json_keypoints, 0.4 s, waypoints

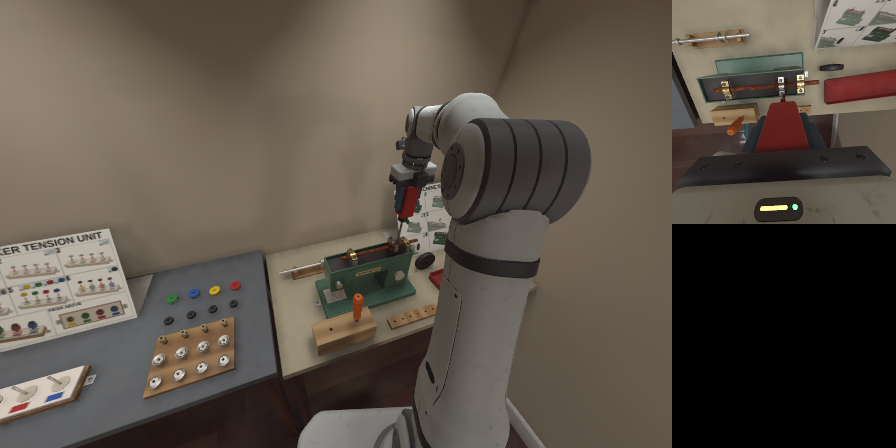R 582 -79 387, 0 0 -100, 28 -96 0, 42. Base. Camera 10 147 766, 79 -3 -62, -4 -100 0
{"arm": {"points": [581.4, -79.0, 506.6, 573.1, -49.2, 386.6, 590.8, -108.5, 386.5]}, "base": [0.0, 0.0, 0.000]}

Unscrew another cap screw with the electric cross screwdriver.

{"arm": {"points": [593.0, -120.9, 501.9, 586.5, -96.7, 381.9, 600.6, -144.5, 381.9]}}
